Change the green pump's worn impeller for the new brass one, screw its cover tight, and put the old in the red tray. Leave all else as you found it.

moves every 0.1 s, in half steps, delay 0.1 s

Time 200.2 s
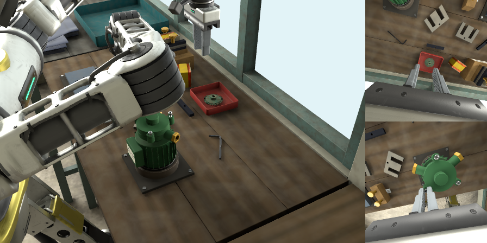C537 R470632432499600500532500405008e487566363 L511617483500600500457500590033e443563508

R501502502499618498500
R501502502500618500500
R501502502500618500500
R500502500500620500500
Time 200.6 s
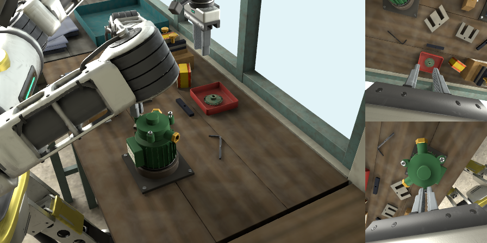C537 R470632432499600500447500415008e485561363 L511617483500600500457500590033e443563508

R500502500500612500500
R500502500500568500500
R500502500500524500500
hold
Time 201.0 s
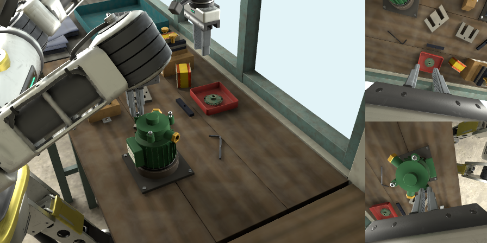C537 R470632432500600500407500463008e482556364 L511617483500600500457500590033e443563508

hold
R500502500499450498510
R500502500499400498507
R500502500500382500500
